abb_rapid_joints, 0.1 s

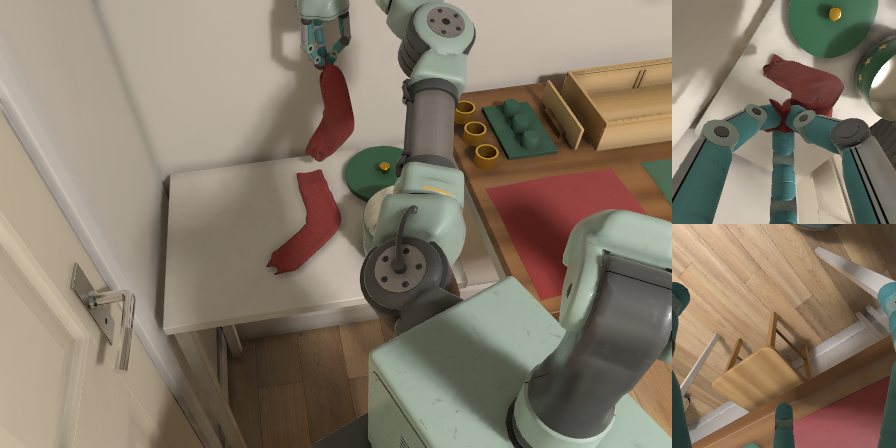R joints 88 4 -78 107 -133 127 148, 379 59 154, 0 0 -100, 0 100 0, 142, tips 0 -82 147, 71 41 147, -71 41 147. L joints 110 44 61 58 30 142 155, 222 750 296, 0 0 -100, 73 -68 0, 3, tips 0 8 148, 8 -5 148, -8 -5 146. Torso joints 297. Base. Camera -197 -73 884, 30 58 -75, 87 -50 -4
T_ROB_R: MoveAbsJ [88.3,4.5,-78.4,107.5,-133.2,126.7,148.1], vmax, fine, tool0;
T_ROB_R: g_MoveTo 142.1;
T_ROB_R: Set_thumb [0.0,-81.8,146.7];
T_ROB_R: Set_index [70.7,40.8,146.7];
T_ROB_R: Set_middle [-70.7,40.8,146.7];
T_ROB_L: MoveAbsJ [110.2,44.2,60.9,58.2,29.8,142.1,154.7], vmax, fine, tool0;
T_ROB_L: g_MoveTo 2.8;
T_ROB_L: Set_thumb [0.0,8.5,147.8];
T_ROB_L: Set_index [8.0,-5.5,148.5];
T_ROB_L: Set_middle [-8.4,-5.5,146.3];
Set_torso [296.7];
Set_base [0.0,0.0,0.0];

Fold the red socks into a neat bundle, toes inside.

T_ROB_L: MoveAbsJ [108.4,44.5,61.6,58.7,31.3,141.8,154.7], vmax, fine, tool0;
T_ROB_L: g_MoveTo 11.1;
T_ROB_L: Set_thumb [0.0,-10.1,137.1];
T_ROB_L: Set_index [-15.8,9.2,131.7];
T_ROB_L: Set_middle [10.9,5.8,133.4];
Set_base [0.1,-0.1,0.0];
